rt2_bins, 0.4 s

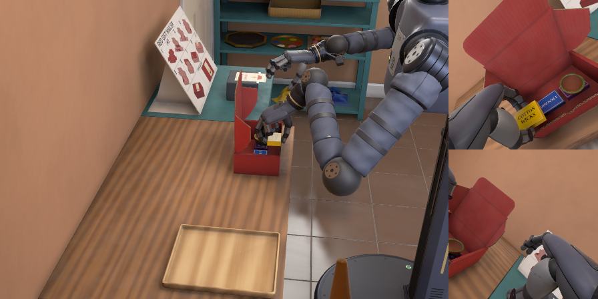R 440 -250 963, 53 21 -82, 76 30 57, 76, tips 15 1 124, 23 92 125, 6 92 125, -10 40 66, -21 39 59. L 435 55 913, -1 0 -100, -100 -2 1, 35, tips 15 -21 124, 23 -71 126, 6 -71 125, -10 -42 56, -22 -41 51. Base. Camera 360 1552 1763, 13 -85 -51, -99 -15 0

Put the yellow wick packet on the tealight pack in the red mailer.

0 128 128 128 128 128 128 55 128 128 128 128 128 128 128 128 128 128 128 128 128 128 128 158 102 84 128 128 129 202 127 127 128 128 128 128 128 128 128 128 127 127 128 128 128 128 128 128
